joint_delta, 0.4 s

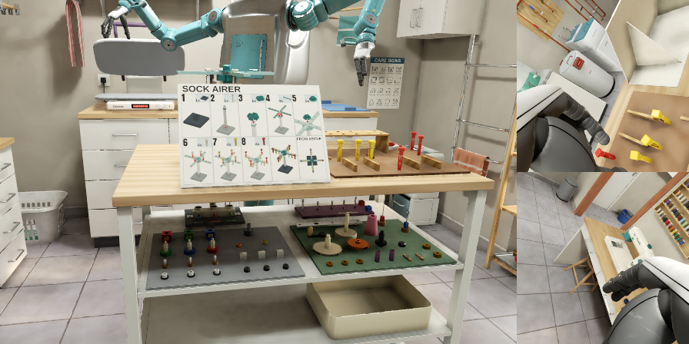R joints 21 68 26 97 70 -100 -3, 389 -552 1311, 0 0 -100, 100 0 0, 96, tips 15 -12 123, 21 106 124, 4 106 125. L joints 42 130 -83 125 49 -16 54, 217 583 1150, -3 12 -99, -95 -31 -1, 18, tips 16 -23 124, 15 -70 125, 6 -43 74. Torso joints 499. Base. Camera 1560 1114 1208, -78 -56 -27, -59 81 2

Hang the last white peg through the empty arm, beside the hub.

R500501499500500500500500 L596493318373468559530499t500501500i500500500m500500500
